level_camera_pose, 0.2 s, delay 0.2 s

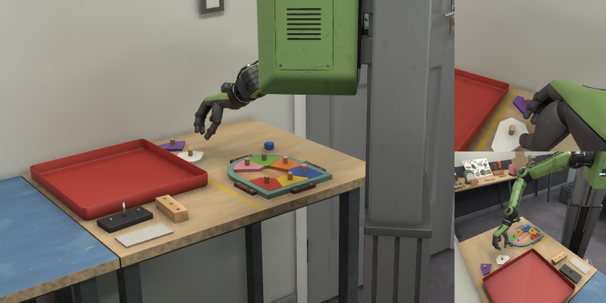R -90 649 1942, -41 91 -6, -49 -17 85, 23, tips 15 28 124, 24 66 125, 6 66 125, -10 40 66. Base. Camera 727, -1 34 94, 100 4 0
R477662736459591494451483585023t500500500i500500500m500500500r500500500 B500500500

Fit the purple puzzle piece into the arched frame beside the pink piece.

R469664744456589511477477595023r500500499
